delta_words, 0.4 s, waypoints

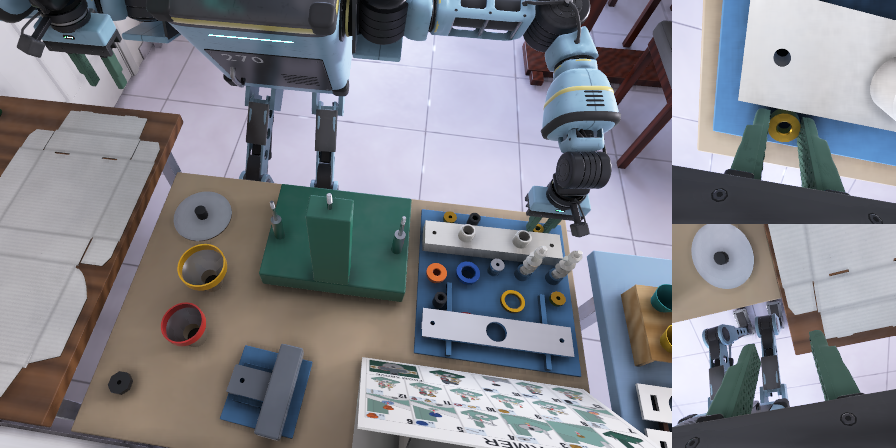R -427 548 634, 0 100 1, -99 0 14, 43. L 451 852 490, 0 100 -1, -99 0 15, 25. Base. Camera 871, -1 86 51, 100 1 0

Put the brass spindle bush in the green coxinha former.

L left 1 up 17 close 24
